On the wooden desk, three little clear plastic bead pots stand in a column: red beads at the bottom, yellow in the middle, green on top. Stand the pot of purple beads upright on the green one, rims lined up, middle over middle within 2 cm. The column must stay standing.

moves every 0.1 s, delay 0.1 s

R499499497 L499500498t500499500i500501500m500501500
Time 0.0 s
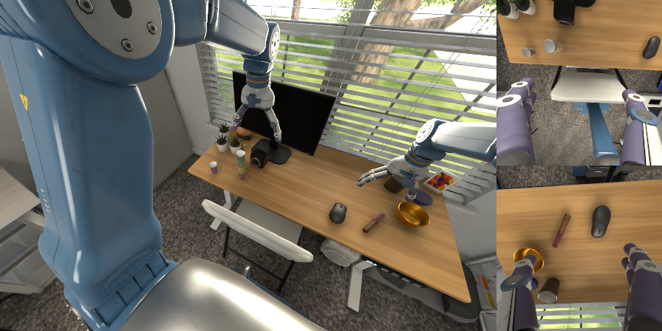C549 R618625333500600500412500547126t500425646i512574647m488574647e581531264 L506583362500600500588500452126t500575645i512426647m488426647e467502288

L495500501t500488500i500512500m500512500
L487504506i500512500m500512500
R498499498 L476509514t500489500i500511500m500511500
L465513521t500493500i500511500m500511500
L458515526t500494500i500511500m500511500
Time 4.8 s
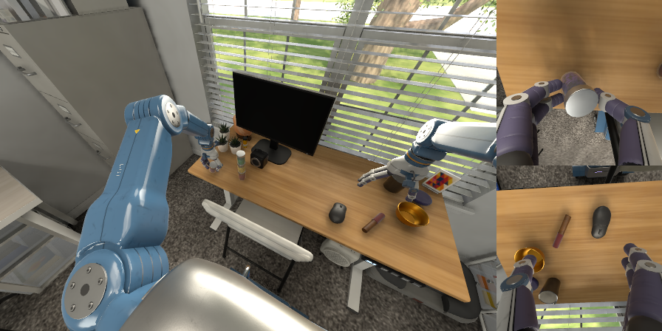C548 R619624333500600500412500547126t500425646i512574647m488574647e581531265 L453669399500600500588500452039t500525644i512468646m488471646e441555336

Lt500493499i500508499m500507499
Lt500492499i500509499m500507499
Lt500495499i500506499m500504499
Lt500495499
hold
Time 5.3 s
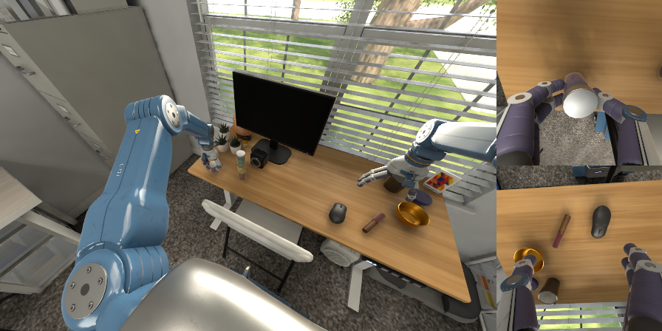C548 R619625333500600500412500547126t500425646i512574647m488574647e581531264 L453669399500600500588500452033t500523644i512471647m488474646e441555336

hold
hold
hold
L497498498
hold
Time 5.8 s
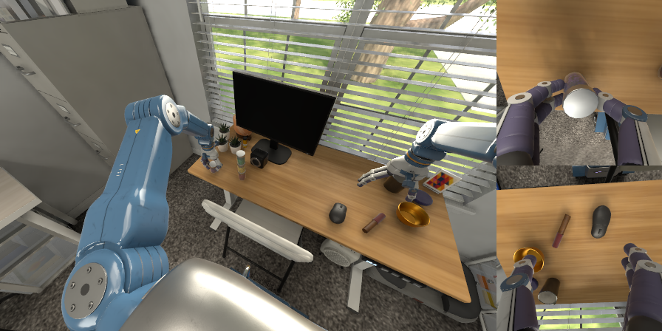C548 R619625333500600500412500547126t500425646i512574647m488574647e581531264 L453669399500600500588500452033t500523644i512471647m488474646e441555335

hold
hold
L497489496
L497478496
L497464497
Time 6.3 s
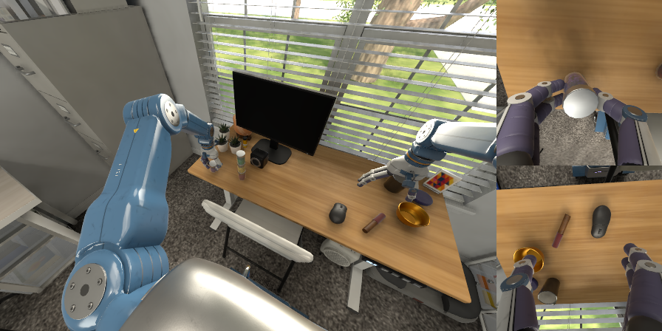C549 R619625333500600500412500547126t500425646i512574647m488574647e581531264 L453667399500600500588500452033t500523645i512471647m488474646e441555335

L497452497
L497446497t500493498i500507498m500505499
L497444496t500492497i500508498m500506499
L497446496t500490497i500509498m500507499
L498445497
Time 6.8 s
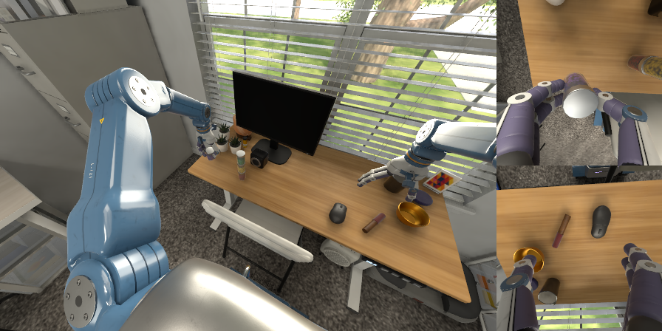C549 R619625333500600500412500547126t500425646i512574647m488574647e581531264 L453641399500600501588500452033t500523644i512471646m488475646e434540329

L503447495
L511449493
L524458490
L536471487
L544484486
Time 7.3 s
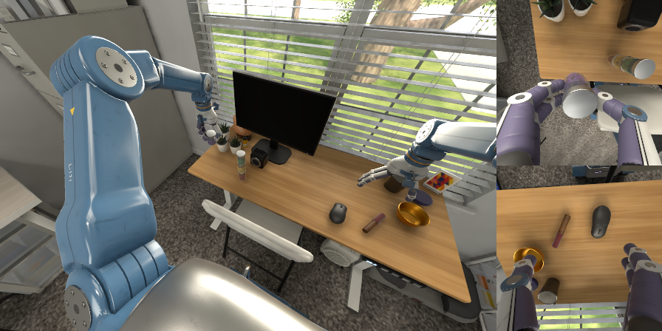C548 R619625333500600500412500547126t500425646i512574647m488574647e581531264 L461616397500600500588500453032t500522644i512471646m488475646e435527321

L546495485
L538502487
L528503490
L517502493
L509500495t500493498i500507499m500505499
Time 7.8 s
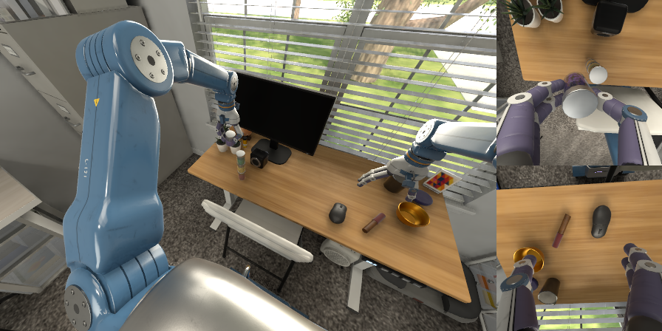C549 R619625333500600500412500547126t500425646i512574647m488574647e581531264 L482615391499600500588501453032t500523644i512471646m488475646e451522318

L504500496t500494499i500506499m500504499
L501500497
hold
hold
hold
hold
